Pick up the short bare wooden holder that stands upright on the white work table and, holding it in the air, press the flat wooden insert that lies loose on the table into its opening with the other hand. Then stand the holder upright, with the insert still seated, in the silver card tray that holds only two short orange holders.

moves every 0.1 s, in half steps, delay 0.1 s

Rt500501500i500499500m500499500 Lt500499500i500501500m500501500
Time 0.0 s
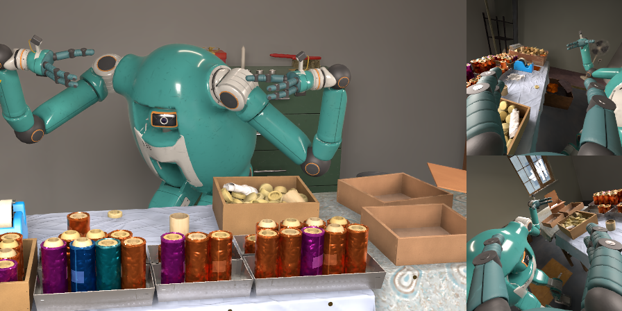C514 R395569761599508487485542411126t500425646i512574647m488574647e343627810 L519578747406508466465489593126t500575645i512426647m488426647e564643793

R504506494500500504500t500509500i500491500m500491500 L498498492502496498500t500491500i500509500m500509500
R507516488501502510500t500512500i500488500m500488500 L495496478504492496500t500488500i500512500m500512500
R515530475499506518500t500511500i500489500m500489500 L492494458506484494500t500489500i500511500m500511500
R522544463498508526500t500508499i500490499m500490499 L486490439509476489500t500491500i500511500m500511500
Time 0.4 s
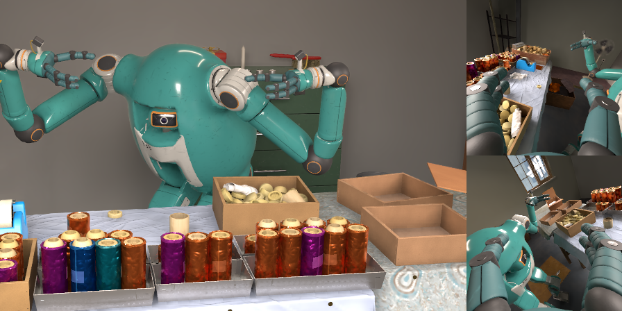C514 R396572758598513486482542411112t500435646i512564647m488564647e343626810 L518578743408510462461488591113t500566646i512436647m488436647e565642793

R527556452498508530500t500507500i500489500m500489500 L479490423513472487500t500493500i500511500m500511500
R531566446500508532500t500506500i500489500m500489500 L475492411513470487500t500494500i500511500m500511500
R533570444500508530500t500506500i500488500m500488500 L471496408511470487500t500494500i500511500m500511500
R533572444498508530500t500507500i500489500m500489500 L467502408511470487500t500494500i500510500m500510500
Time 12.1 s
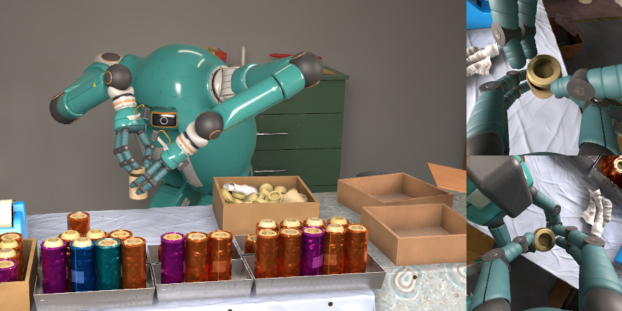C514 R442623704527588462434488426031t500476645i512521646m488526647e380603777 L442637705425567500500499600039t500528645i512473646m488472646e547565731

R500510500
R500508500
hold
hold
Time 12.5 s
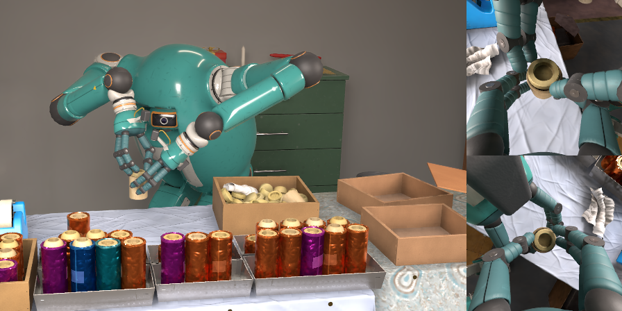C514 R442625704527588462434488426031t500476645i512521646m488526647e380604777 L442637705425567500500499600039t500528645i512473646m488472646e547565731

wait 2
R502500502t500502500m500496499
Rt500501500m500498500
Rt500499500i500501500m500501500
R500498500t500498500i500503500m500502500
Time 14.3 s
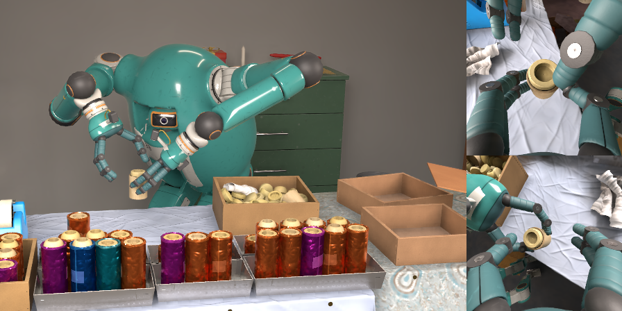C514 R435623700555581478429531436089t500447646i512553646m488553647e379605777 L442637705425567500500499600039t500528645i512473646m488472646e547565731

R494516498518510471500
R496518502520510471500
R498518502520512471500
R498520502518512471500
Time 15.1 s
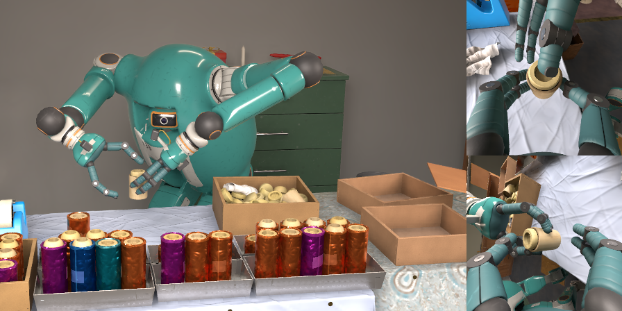C514 R434630700583554488446575463089t500446646i512553646m488553647e380614780 L442637705425567500500499600039t500528645i512473646m488472646e547565731

R506520508518510471500
R508518508518510471500
R511516509520510471500
R511514511520510471500
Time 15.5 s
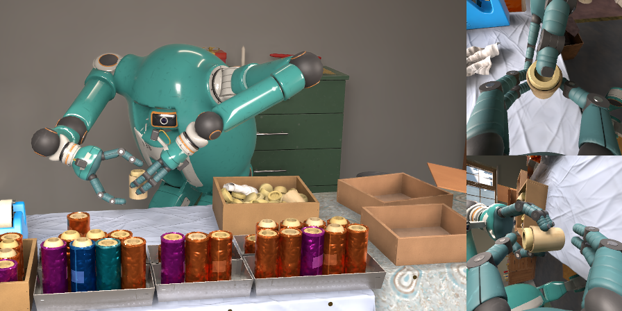C514 R435633702593536488462590479089t500446646i512553646m488553647e381622783 L442637705425567500500499600039t500528645i512473646m488472646e547565731

R513512511518510471500
R513510509518510471500e505538522
R513508509518510471500
R508506508515506477500
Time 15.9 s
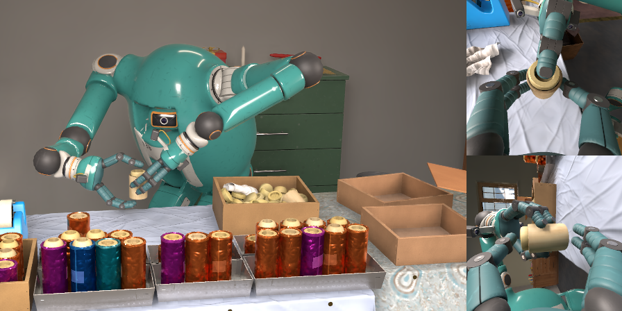C514 R438635704597517485483598495089t500446646i512553646m488553647e383630787 L442637705425567500500499600039t500528645i512473646m488472646e547565731

R508504506509504485500
hold
hold
R500500500500500500500
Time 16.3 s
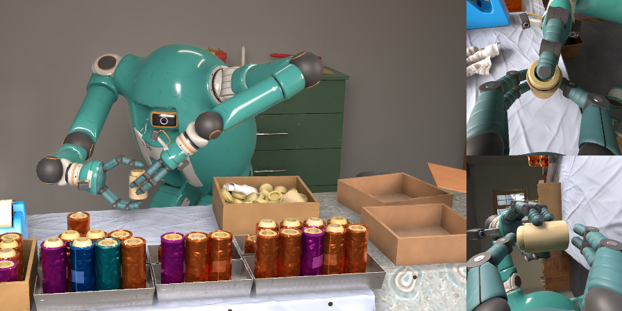C514 R439636705598508483492600501089t500446646i512553646m488553647e385635790 L442637705425567500500499600039t500528645i512473646m488472646e547565731

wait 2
R498498500t500507500i500495500m500497500
R496496500m500496500
Ri500495500m500496500
Rt500502500i500495500m500496500
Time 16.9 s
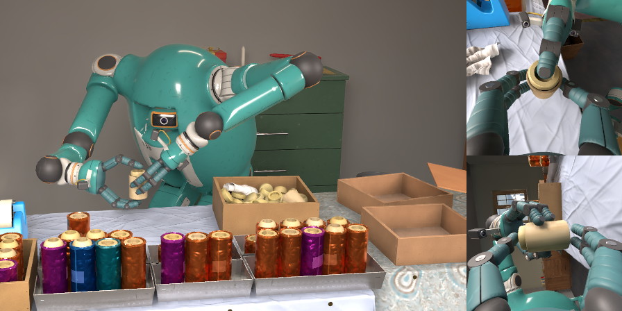C514 R439635705598508483492600501081t500452646i512549646m488550647e385635790 L442637705425567500500499600039t500528645i512473646m488472646e547565731

Ri500495500m500496500
R500502500i500495500m500496500
Rt500502500i500495500m500496500
R500504500t500503500i500495500m500495500
Rt500503500i500495500m500495500
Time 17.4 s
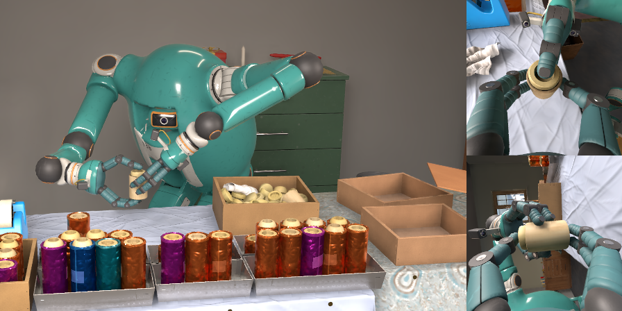C514 R439636705598508483492600501074t500453646i512543646m488545647e384635790 L442637705425567500500499600039t500528645i512473646m488472646e547565731

R500502500t500503500i500495500m500495500
R500502500t500504500i500495500m500495500
Rt500505500i500495500m500495500
R500502500t500505500i500501500m500495500
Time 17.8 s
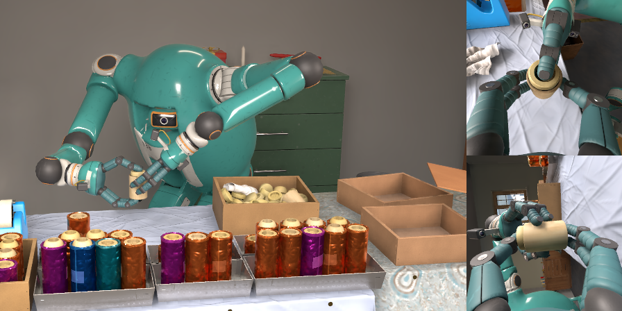C514 R439636705598508483492600501066t500456646i512538646m488540647e385635790 L442637705425567500500499600039t500528645i512473646m488472646e547565731

R500504500t500499500i500501500m500495500
R500504500m500495500
R500504500t500508499i500494499m500495499
Rt500522496i500485498m500488498
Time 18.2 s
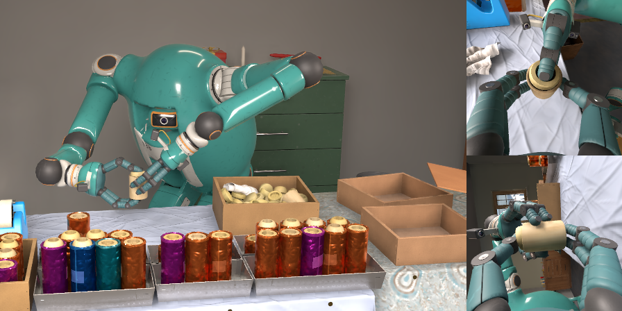C514 R439637705598508483492600501063t500457646i512538647m488535647e385635790 L442637705425567500500499600039t500528645i512473646m488472646e547565731

R500502500t500534491i500476495m500480495
Rt500532490i500476494m500476493
Rt500529490i500472492m500472492
hold
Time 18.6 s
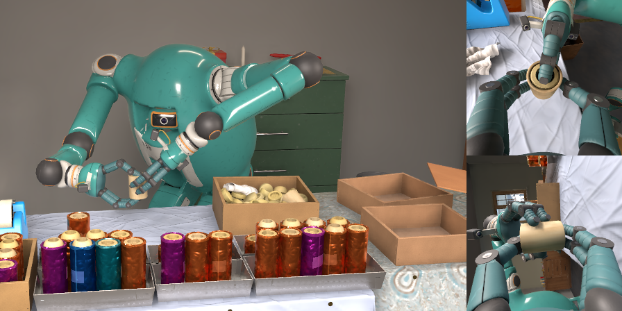C514 R439637705598508483492600501046t500469644i512532646m488532646e385635790 L442637705425567500500499600039t500528645i512473646m488472646e547565731

Ri500472492m500472492
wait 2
Rt500515496i500486497m500486497
R500498500t500501500i500499500m500499500
R500496500t500498500i500501500m500501500
Rt500497500i500502500m500502500
R498496500t500497500i500503500m500503500
R494496502t500492500i500507500m500507500 L502500500
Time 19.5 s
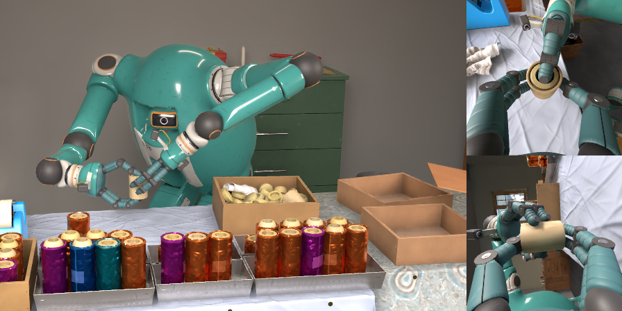C514 R439637705598509483491600501051t500466644i512535646m488534647e385635790 L442637705425567500500499600039t500528645i512473646m488472646e547565731

R474498506t500487501i500514500m500514500 L510498497500494500500
R452500509i500514500m500514499 L520496495500486500500
R444500509i500507500m500507500 L531488490500478502500
R450500509i500501500 L543482481500472500500
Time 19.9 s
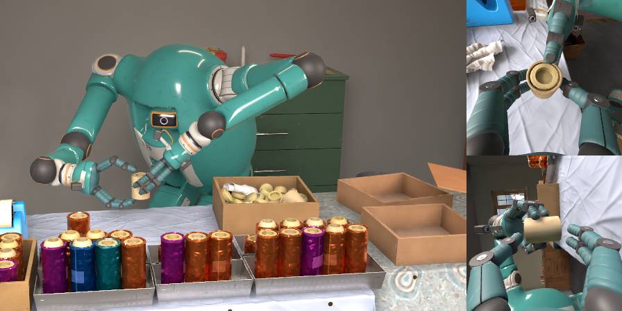C514 R434637706598508483492600501074t500455645i512546647m488546647e382635791 L444637704426567497495499600039t500528645i512473646m488472646e550565733

R472502506 L551478475500468500500e552520539
R490502503m500499500 L554474469500466500500
Rm500499500 L556474465500466500500
Rt500499500 L554474465500468500500
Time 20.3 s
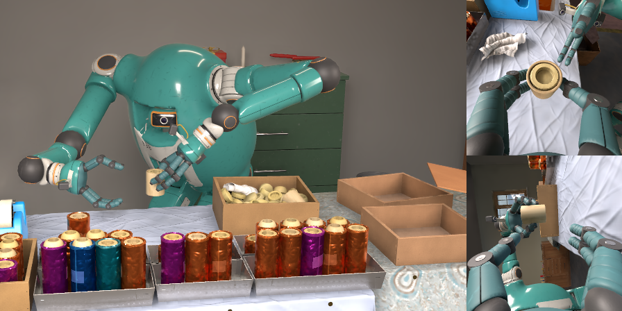C514 R427637707598508483492600501078t500453645i512548647m488548647e378635792 L455632698428567479472500596039t500528645i512473646m488472646e561570741

L556476465500468500500
L556478465500468500500
L556478463500468500500e522506529
L556480463500466500500e517506525
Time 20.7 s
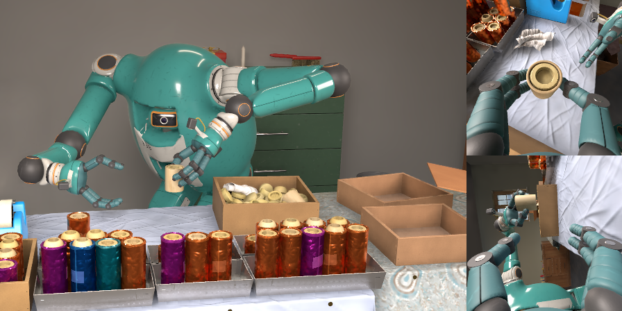C514 R427637707598508483492600501078t500452645i512548647m488547647e378635792 L468627690436567462449500586039t500528645i512473646m488472646e569574749

L556482463500466500500
L556482463500468500500
L558484463500468500500
L558486465500468500500
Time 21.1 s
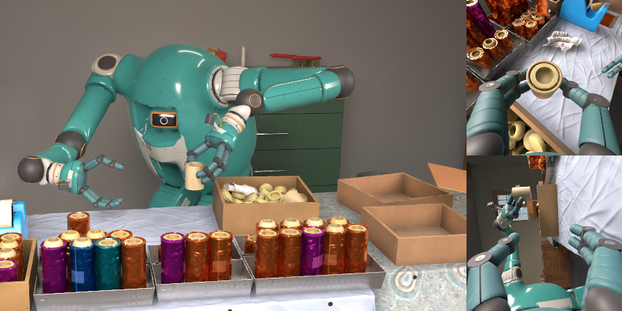C514 R427637707598508483492600501078t500452645i512548647m488547647e378635792 L481623681447567447429500570039t500528645i512473646m488472646e573576754

L558486465500466500500
L558488465500466500500e504500508
L558490463500468500500e502494506
L558492463500468500500
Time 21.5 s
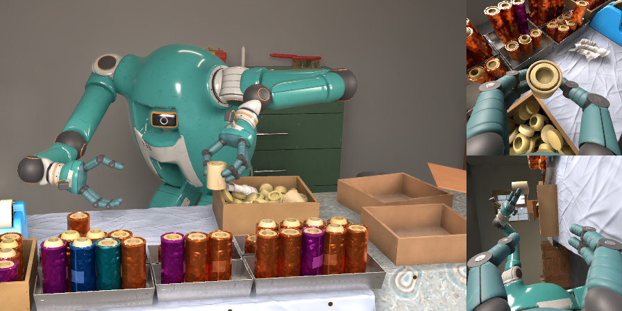C514 R427637707598508483492600501078t500452645i512548647m488547647e378635792 L494620673462566436414500550039t500528645i512473646m488472646e575578757

L558492465500468500500
L558492465500466500500
L558496463500466500500
L558498463500468500500
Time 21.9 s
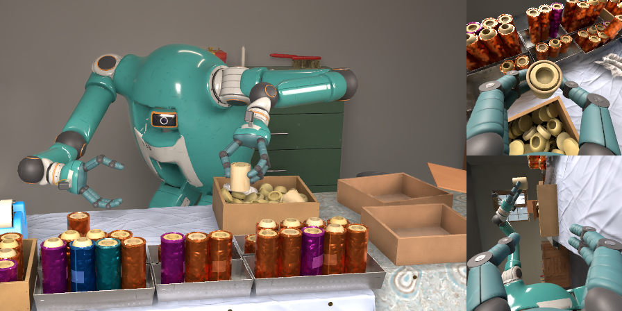C514 R427637707598508483492600501078t500452645i512548647m488547647e378635792 L508618665479567428404499527039t500528645i512473646m488472646e575578757

L560500464500468498500
L560502464500468498500
L560504462500466500500
L558506463500468500500e487486483
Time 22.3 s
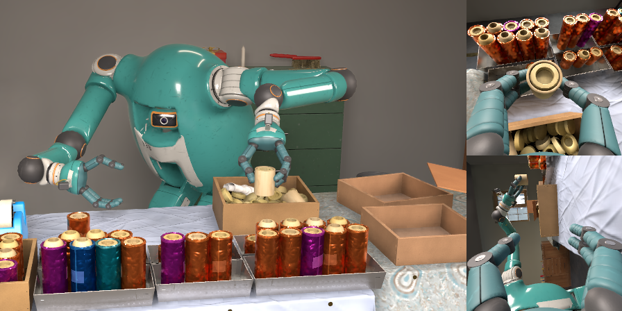C514 R427637707598508483492600501078t500452645i512548647m488547647e378635792 L521618657498567426400500503039t500528645i512473646m488472646e573577755

L558510465500470500500e487488483
L558516467498474500500e489490487
L558522467498482500500
L556530467500488498500
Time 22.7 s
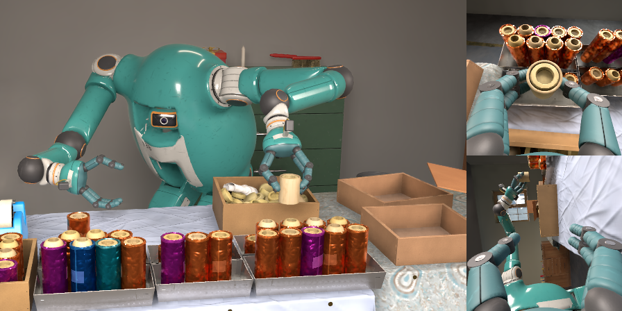C514 R427637707598508483492600501078t500452645i512548647m488547647e378635792 L535620649514567427402499480039t500528645i512473646m488472646e571575751

L546540471
L537550478
L525550487
L514544493
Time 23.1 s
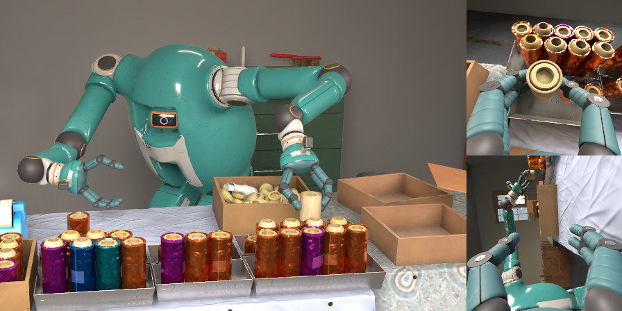C514 R427637707598508483492600501078t500452645i512548647m488547647e378635792 L545629642519566428403500475039t500528645i512473646m488472646e569574749

L504532498
L500520500
L500510500
hold
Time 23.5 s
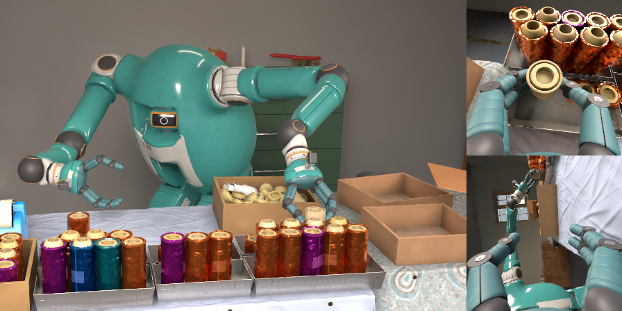C514 R427637707598508483492600501078t500452645i512548647m488547647e378635792 L547637641519566427403500475039t500528645i512473646m488472646e568574747

hold
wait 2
L502512502
L504524502500500502500
L504536502
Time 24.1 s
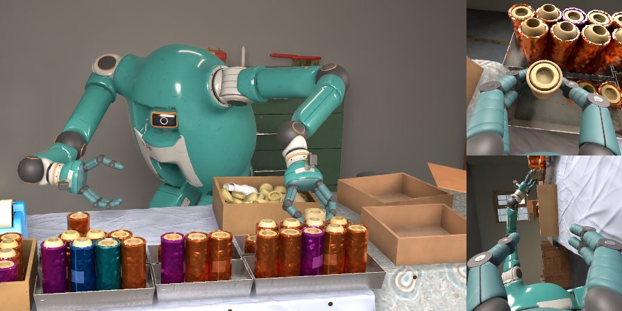C514 R427637707598508483492600501078t500452645i512548647m488547647e378635792 L548639642519566428403500475039t500528645i512473646m488472646e567574747

L504542502
L502540500
L500536500
L500526500
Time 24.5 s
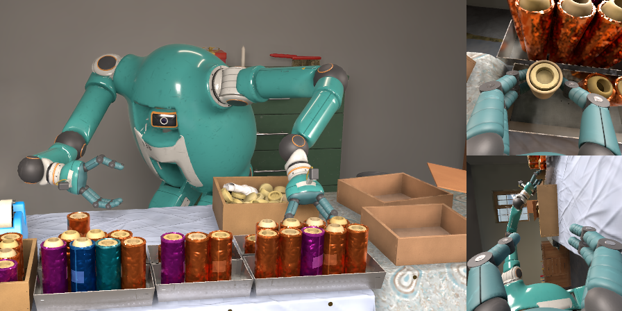C514 R427637707598508483492600501078t500452645i512548647m488547647e378635792 L548646642518566427403499475039t500528645i512473646m488472646e565574745

L502516500
L500512500
L500510502
L500508502
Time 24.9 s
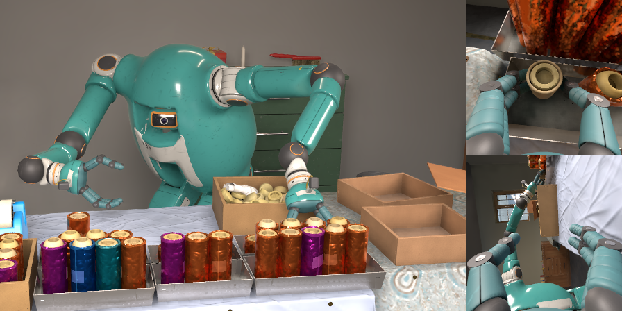C514 R427637707598508483492600501078t500452645i512548647m488547647e378635792 L548651642518566427403499475039t500528645i512473646m488472646e563573742

L498508502t500476491i500519494m500519494
L500508500t500492498i500507499m500507499
Lt500501500i500499500m500499500
Lt500502500i500498500m500498500
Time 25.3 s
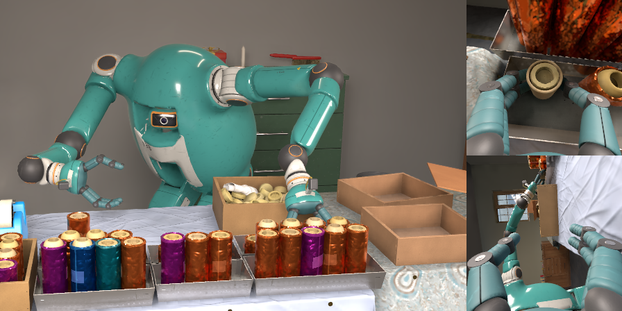C514 R427637707598508483492600501078t500452645i512548647m488547647e378635792 L548651642519566427403500475040t500529645i512472646m488471646e562573742

Lt500503500i500497500m500497500
Lt500504500i500496500m500496500
Lt500505500i500495500m500496500
hold
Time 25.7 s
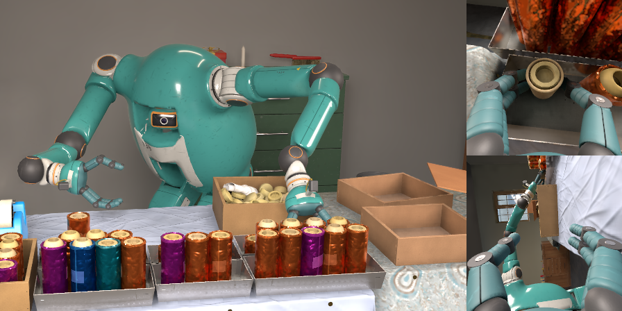C514 R427637707598508483492600501078t500452645i512548647m488547647e378635792 L548652642518566427403499475046t500532645i512469647m488468647e562573742

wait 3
Lt500500501
hold
hold
L498482504e511500511
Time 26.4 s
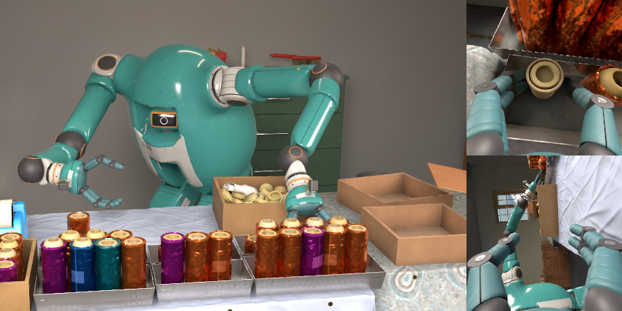C514 R427637707598508483492600501078t500452645i512548647m488547647e378635792 L548652642518566427403499475053t500536646i512466646m488465646e562573742

L497460510e526508527
L495434522500500502500e541514546
L494414532
R500498500 L492414539
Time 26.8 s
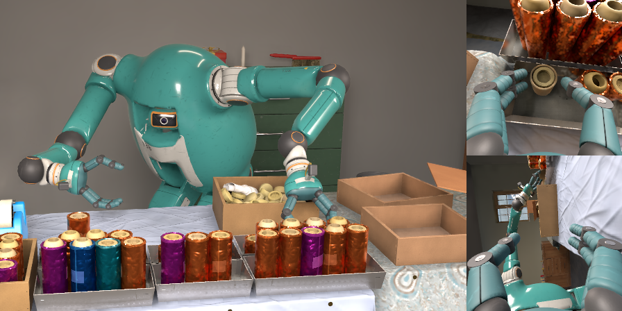C514 R427637707598508483492600501078t500452645i512548647m488547647e378635792 L547641645518567428403498475053t500536646i512466646m488465646e568574748

L490426541
L492448533
L495468522
L497486510
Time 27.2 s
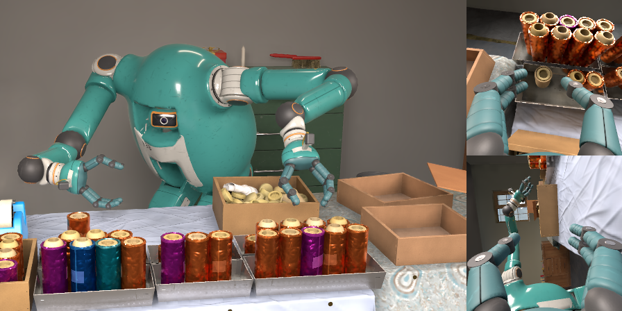C514 R427637707598508483492600501078t500452645i512548647m488547647e378635792 L546627653518567427403498475053t500536646i512466646m488465646e575577757

hold
hold
hold
hold
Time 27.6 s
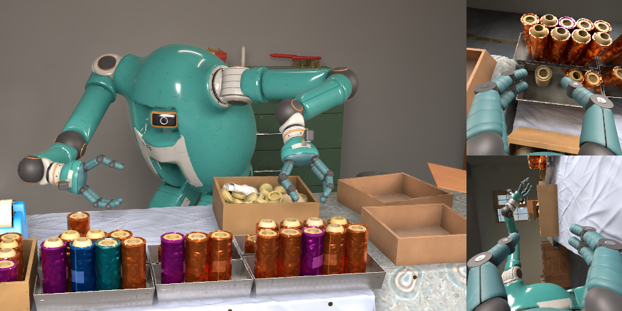C514 R427637707598508483492600501078t500452645i512548647m488547647e378635792 L545626654518567428403499475053t500536646i512466646m488465646e575578758

hold
hold
hold
hold
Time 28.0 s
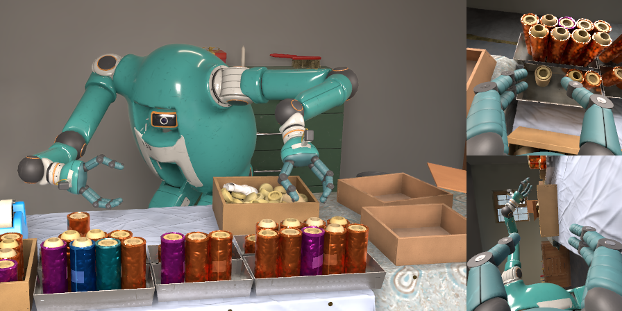C514 R427637707598508483492600501078t500452645i512548647m488547647e378635792 L545626654518567428403499475053t500536646i512466646m488465646e575578758

done
